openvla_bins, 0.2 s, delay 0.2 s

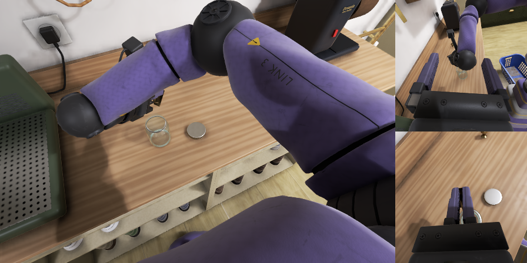R -93 -92 425, 42 -39 82, 87 42 -25, 5. L -251 -26 167, 84 -41 35, 48 86 -15, 68. Camera 461, 0 -54 -84

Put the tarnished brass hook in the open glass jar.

125 136 127 138 132 121 0 128 128 128 128 128 128 255
